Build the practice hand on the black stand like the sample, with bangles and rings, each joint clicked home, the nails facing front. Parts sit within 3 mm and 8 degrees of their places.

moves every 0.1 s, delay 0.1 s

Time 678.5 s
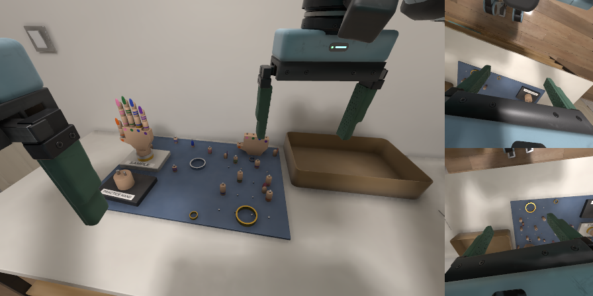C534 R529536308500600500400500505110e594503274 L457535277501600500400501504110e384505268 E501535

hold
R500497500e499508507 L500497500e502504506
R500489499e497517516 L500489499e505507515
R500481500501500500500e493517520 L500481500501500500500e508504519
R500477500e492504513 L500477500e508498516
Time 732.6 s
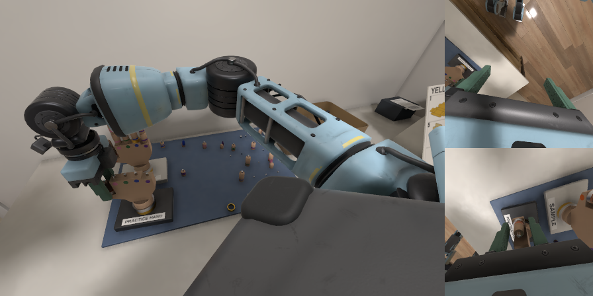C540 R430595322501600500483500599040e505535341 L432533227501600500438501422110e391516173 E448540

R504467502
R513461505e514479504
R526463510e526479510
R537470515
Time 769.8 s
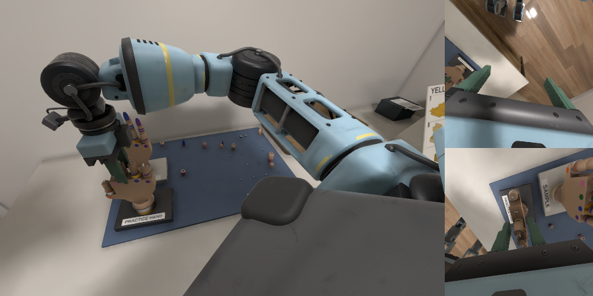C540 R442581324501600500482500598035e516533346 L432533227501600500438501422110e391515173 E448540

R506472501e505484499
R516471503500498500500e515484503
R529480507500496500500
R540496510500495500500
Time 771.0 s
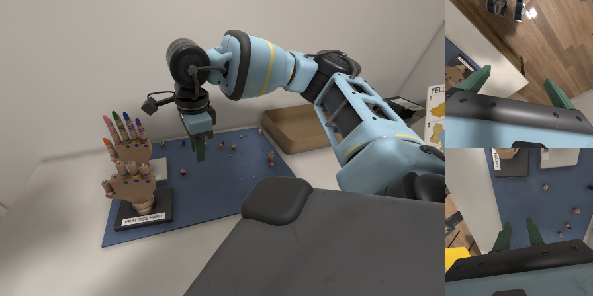C540 R488579338500600500463500593032e560536352 L432533227501600500438501422110e391515173 E448540

R544516522500494499500
R543517523500494499500
R543517524500494500500
R543517525500493500500
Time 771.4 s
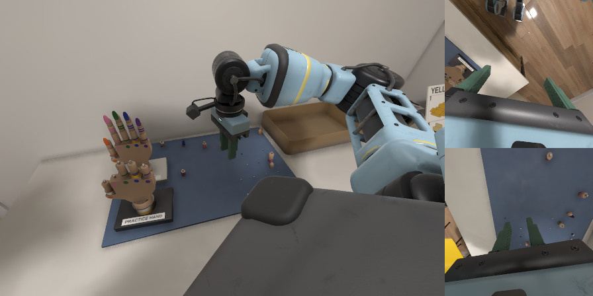C540 R507587347501600500454500589032e581541347 L432533227501600500438501422110e391515173 E448540

R542517525500493500500
R541518526500494500500
R540518527500494500500
R540518528500494499500
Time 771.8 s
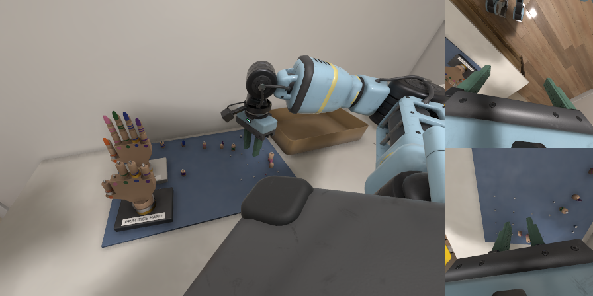C540 R525594358500600500446500584032e598545338 L432533227501600500438501422110e391515173 E448540

R538519529501494499500e520505484
R535520528501494500500e516505487
R529518525500494500500e511503490
R522517520500496500500e508500494
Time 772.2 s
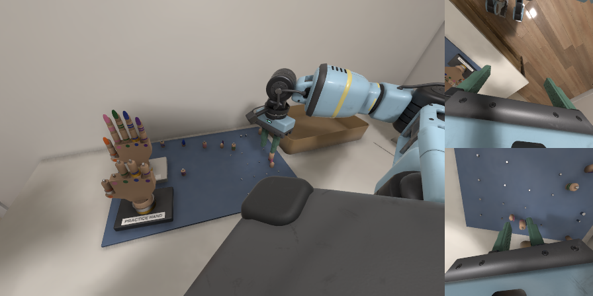C540 R542602369501600500439500579032e607546330 L432532227501600500438501422110e391515173 E448540

R514513512500497500500e505501497
R506506505
R501501501
hold
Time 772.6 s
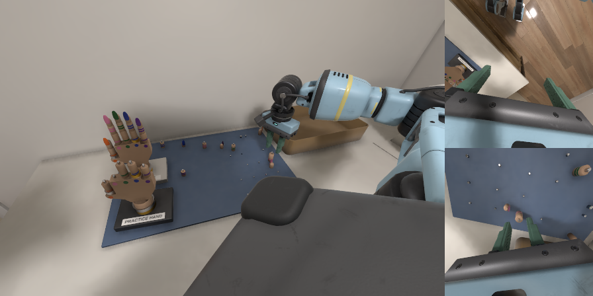C540 R547607374501600500435501576032e609547328 L432533227501600500438501422110e391515173 E448540

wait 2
R499513500
R499524500
R500526500
R500520500
